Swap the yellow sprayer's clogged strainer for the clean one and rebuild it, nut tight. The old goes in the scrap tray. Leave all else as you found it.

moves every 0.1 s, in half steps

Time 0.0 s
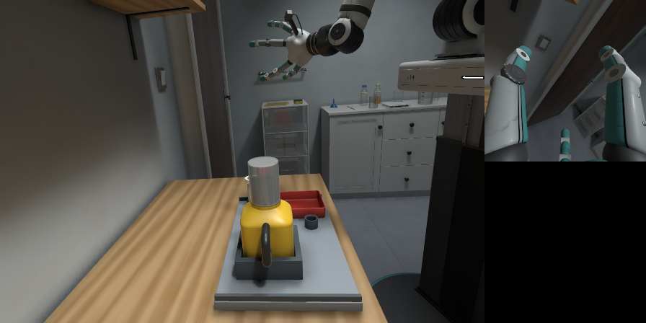C518 R525489492433507574571534561158t500410647i585472647m553573647r447573647l415472647e615395450

R502498501
R499500497490502506500t500504500i496501500m498497500r502497500l504501500
R493502487477506515500t500507500i493502500m496494500r504494500l507502500
R487502476462510528500t500510500i491503500m494492500r506492500l509503500
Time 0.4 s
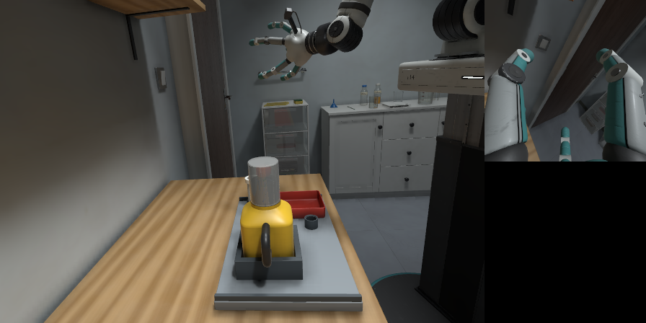C518 R524489491434509575570542557156t500414647i581473647m550569647r450569647l419473647e616394449

R483504467448514537500t500510500i491503500m494492500r506492500l509503500
R482504464441518542500t500508500i490503500m494492500r506492500l510503500
R485506463437522545500t500506500i490503500m494492500r506492500l510503500
R486506466437524545500t500505500i490504500m494491500r506491500l510504500
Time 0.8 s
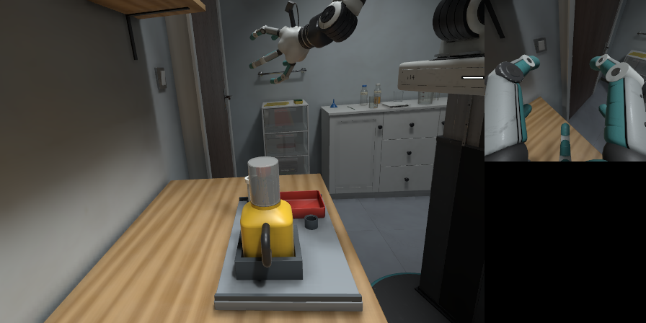C518 R521491483439522576557579523131t500426647i569477647m543559647r457559647l431477647e617394446

R486504466438526543500t500506500i490504500m494491500r506491500l510504500
R485504468440528544500t500507500i490503500m494491500r506491500l510503500
R487504469440530544500t500507500i496501500m498497500r502497500l504501500
R488504470441532542500t500508500i496501500m497497500r503497500l504501500
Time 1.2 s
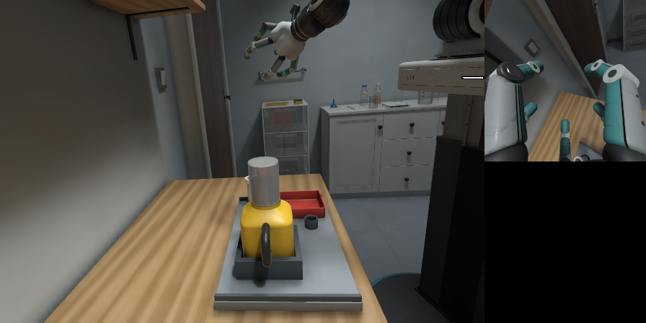C518 R518493476445538575528592474110t500434647i558481647m536550647r464550647l442481647e619394445

R490502471441534542500t500499500i499500500m499499500r501499500l501500500
R490502471441536542500t500501500i492503499m495493499r505493499l508503499
R490504471442538540500t500499500i499500500m499499500r501499500l501500500
R490504471443538539500t500504500
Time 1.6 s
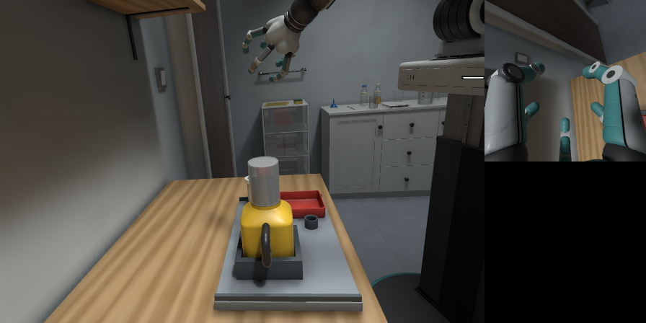C518 R515494468451555568484570431103t500436647i555482647m534546647r466546647l445482647e620393445

R492504471444540537500t500502500i500501500m500501500r500501500l500501500
R492504471444542537500t500507499i491503499m495493499r505493499l509503499
R492504471442544536500t500501500i501500500m501501500r499501500l499500500
R494504472443546534500t500501500i501499500m501500500r499500500l499499500
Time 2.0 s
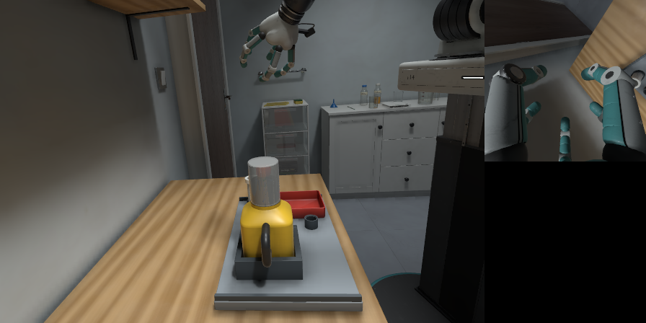C518 R513496461455569556445528421098t500440647i552483647m532545647r467545647l448483647e621393446

R494504472445548531500i505498500m503504500r497504500l495498500
R495506470446548529500t500501500
R494504468446550529500
R495504469446552529500
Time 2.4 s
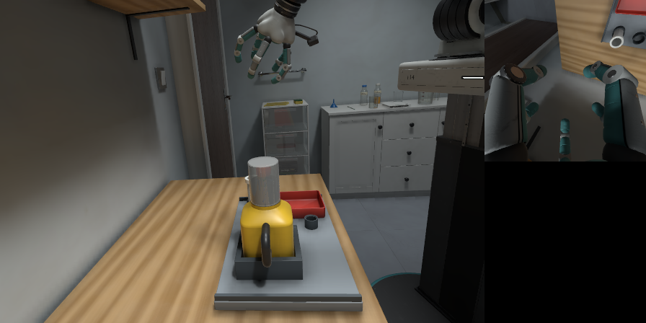C518 R512497454457578544421490440102t500441647i556482646m534547646r466547646l444482646e622392446

R495506469445552526500
R495508469445552524500
R495508466445554522500
R496508462445556517500
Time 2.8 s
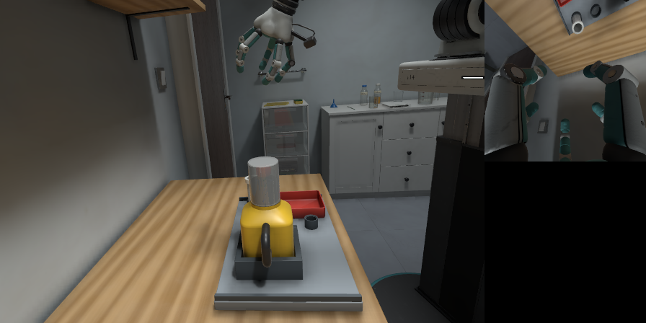C518 R510499446456585528410459486102t500441647i556482646m534548646r465547646l444482646e622392447

R498508463445556517500
R499508462445556515500
R500510460446556514500
R500512455445556513500
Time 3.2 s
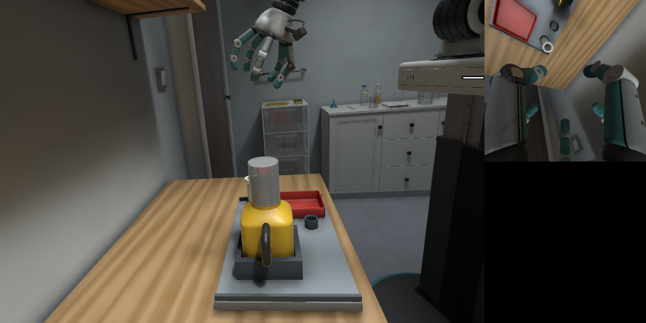C518 R509502437455589512421455541102t500441647i556482646m535548646r465548646l444482646e622392447

R500514451445556511500
R501514445445556508500
R503516436443554507500
R507522423445548508500
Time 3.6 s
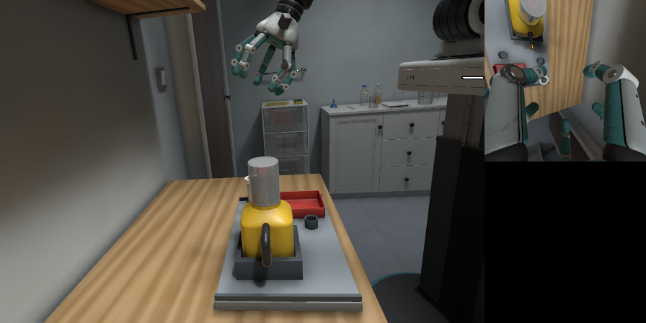C518 R509505424451587495450476583102t500441647i556482646m535548646r465548646l444482646e622393446

R510526409449540508500
R515530398461520512500
R519530395475498514500
R523532395488484516500
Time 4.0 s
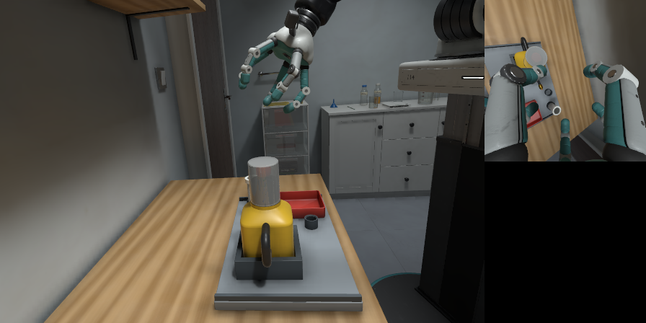C518 R512512400442578478464500593102t500441647i556482646m534548646r465548646l444482646e619394442

R526530399491480518500
R527526410495480515500
R525518432495484511500
R518510460496490507500
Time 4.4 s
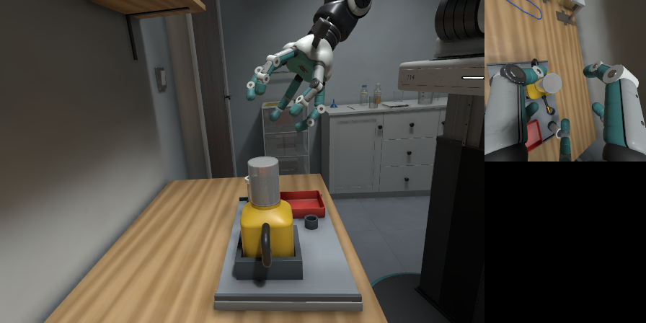C518 R516517383438572468454500589102t500441647i556482646m534548646r465548646l444482646e615396436

R509504482
R503500495499498502500
R502498501
hold
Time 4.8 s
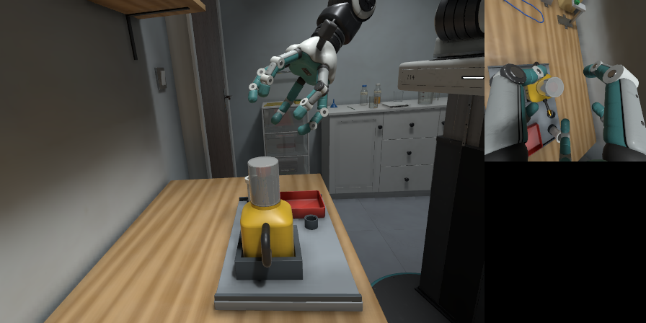C518 R516518381438571467453500588102t500441647i556482646m534548646r465548646l444482646e615397435

hold
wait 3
R503496504
R504496506
hold
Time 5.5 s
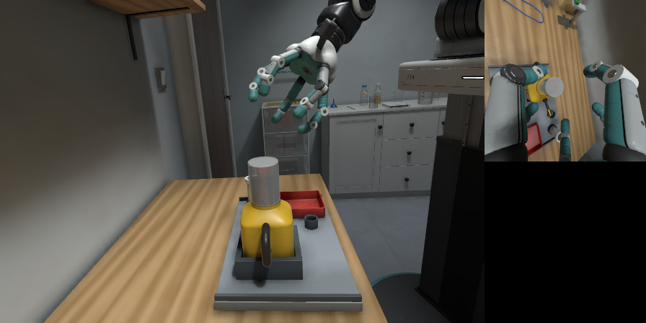C518 R517517382438571467453500588102t500441647i556482646m534548646r465548646l444482646e615396435

hold
hold
R501522503
R499548502
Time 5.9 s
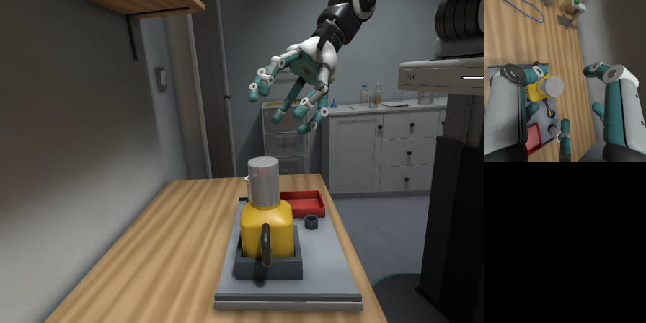C518 R517519382438571467453500588102t500441647i556482646m534548646r465548646l444482646e614397434

R496576503
R493588501
R489582499
R487562496
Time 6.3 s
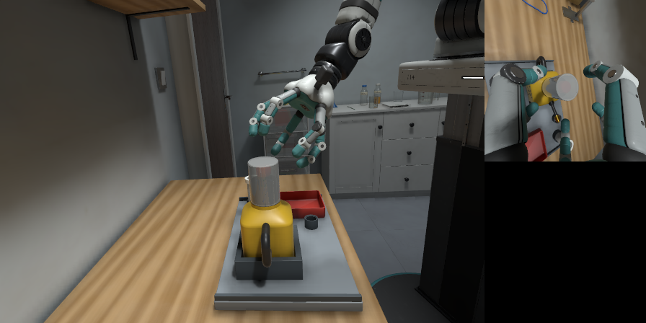C518 R515535381438571467453500588102t500441647i556482646m534548646r465548646l444482646e601405428

R483544494
R479532492
R476526490
R478522491
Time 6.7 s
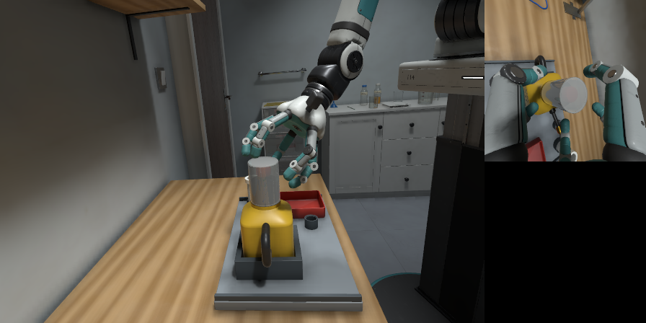C518 R510545379438571467453500588102t500441647i556482646m535548646r465548646l444482646e594412424

R488514496
R497504501
hold
R502496501
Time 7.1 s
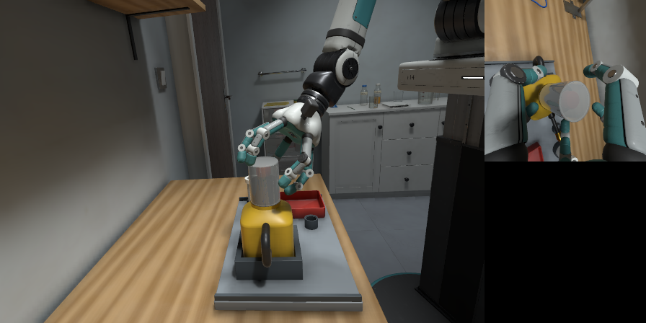C518 R508547378438571467453500588102t500441647i556482646m534548646r465548646l444482646e592414423

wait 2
R501498503
hold
Rt500511500m496494500r504495500
Rt500505502m498497501r502498501
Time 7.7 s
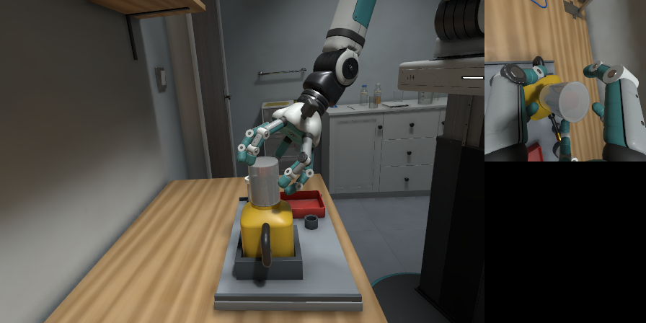C518 R508547378438571467453500588101t500441647i556482646m534547646r466547646l444482646e592414423

Rt500506502r502497501
Rt500506501m495494499r505493499
Rt500515497m495494499r505493499
Rt500516496m495494499r505493499
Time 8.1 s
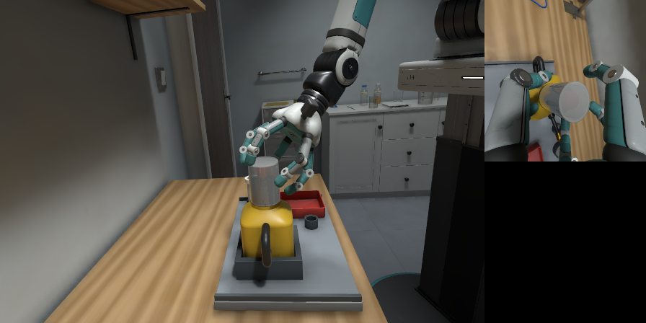C518 R508547378438571467453500588081t500454648i556482646m529540646r471540646l444482646e592414423

Rt500514496m496493498r505494498
Rt500511497m496493498r504494498
Rt500509498m496494498r504494498
Rt500508499m495494498r504494498
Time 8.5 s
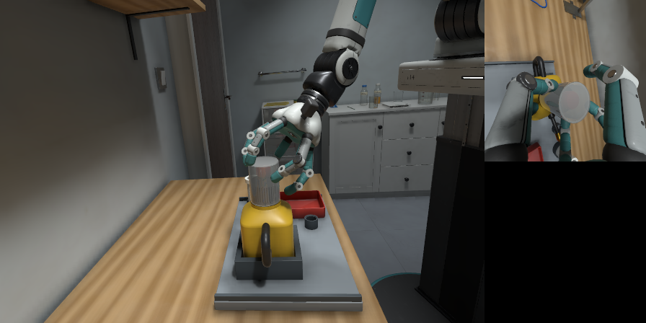C518 R508547378438571467453500588062t500468644i556482646m526535645r475534645l444482646e592414423

Rt500507500r504494498
Rm496494498
R501498503t500508499
R501494503t500509498
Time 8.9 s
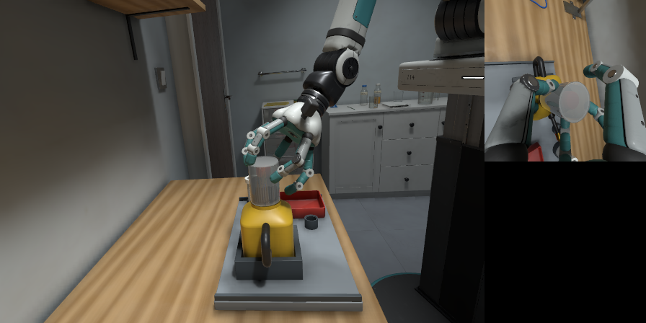C518 R508547378438571466453500588061t500469646i556482646m525535644r476533644l444482646e592414423

R501474503m497494499
R501452503
R501432503
R503424504
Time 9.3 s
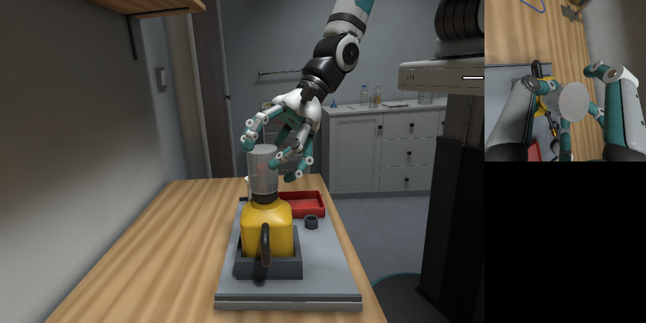C518 R508540378438571466453500588061t500470647i556482646m525535645r476533644l444482646e597409426

R507420499
R514424494500498500500
R524444487500496500500
R535472479500494500500
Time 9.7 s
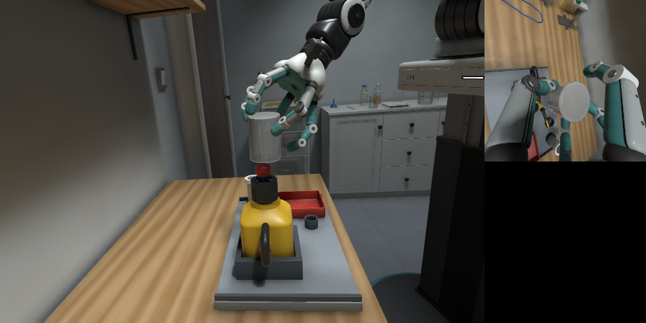C518 R511523376438571466451500587061t500470647i556482646m525535645r476534644l444482646e607401430

R546504469500490500500
R556530463500488500500
R562558461500486500500
R562576461500486500500
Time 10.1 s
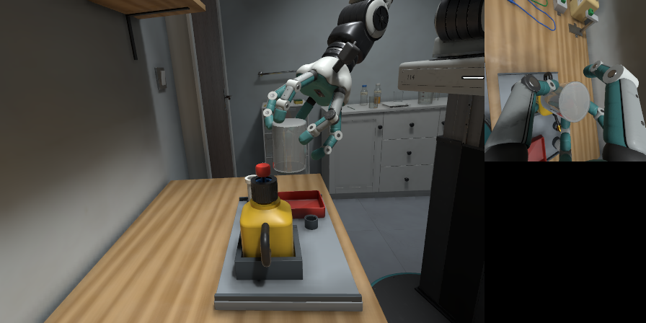C518 R522529368441571461444500583061t500470647i556482646m525535645r476534644l444482646e608402426

R557590466500488500500
R549594469498488499500
R544600475498490499500
R538602478500492500500
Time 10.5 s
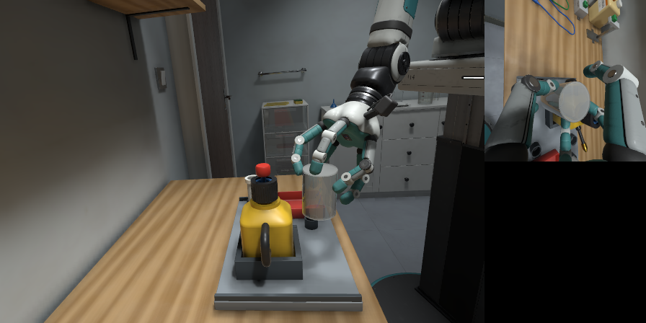C518 R532547362445571456438500579061t500470647i556482646m525535645r476534644l444482646e600412415

R529604483500494500500
R521604488498494499500
R515592496
R509572500
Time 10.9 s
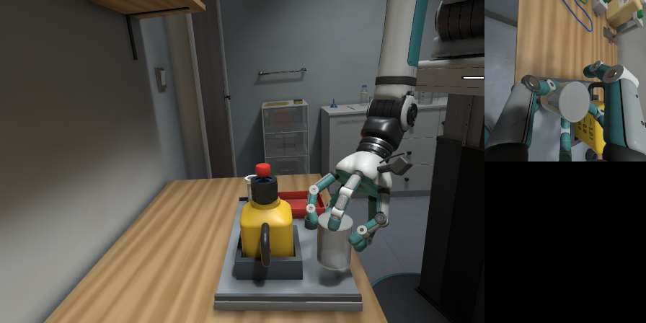C518 R537570358447571454435500576061t500470647i556482646m525535645r476534644l444482646e590428404

R504548502
R501532503
R501522503
R502518501
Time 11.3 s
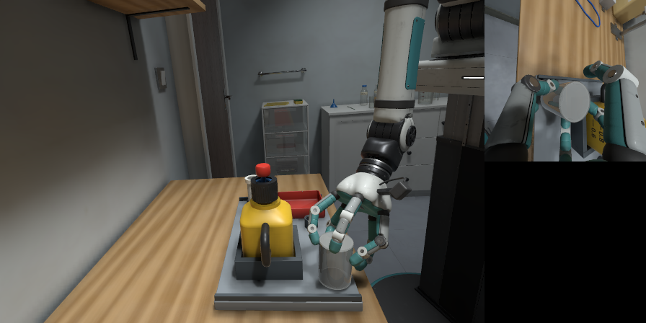C518 R538581358447571454435500576061t500470647i556482646m525535645r476534644l444482646e587436401

R502510501
hold
R503500504
hold
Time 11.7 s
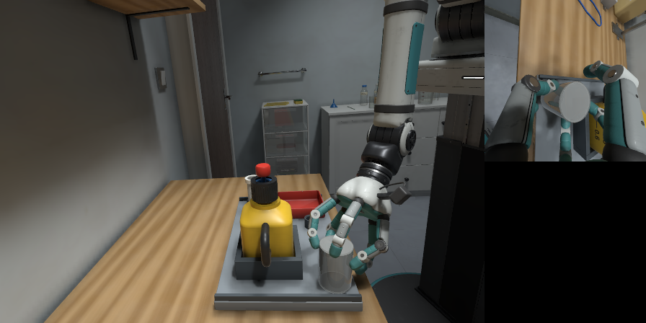C518 R538582358447571454435501576061t500470647i556482646m525535645r476534644l444482646e586438400

hold
Rt500504499m498497499r502497499
R501500503498502499500t500499500m500499500r500499500
Rm500501500r500501500
Ri501500500r499501500l499500500
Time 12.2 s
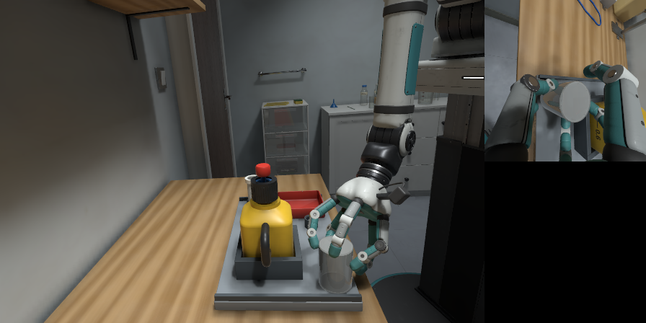C518 R538582358447571454435501576063t500468647i556482646m526537645r476535644l444482646e586438400

Rt500500499i502499500m500501500l498499500
Rt500499500i503499500m501501500r499501500l497499500
Rt500495500i505498500m503504500r497504500l495498500
Rt500487500i508498500m506507501r494508501l492498500
